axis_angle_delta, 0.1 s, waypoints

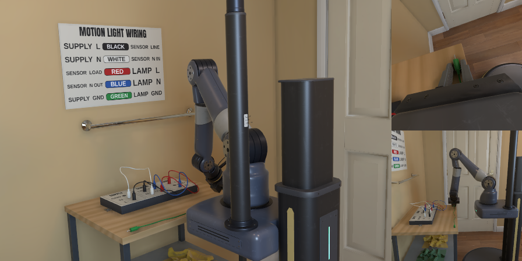R 355 -238 16, 0 -69 -73, -100 0 0, 22. Base. Camera -751 886 516, 75 -64 -15, -65 -76 -4

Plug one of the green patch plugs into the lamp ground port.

position: 0.0 0.0 -0.2; rotation: 0.99 0.16 0.04 0.7; gripper: 0.0
base: 0.0 0.0 0.0
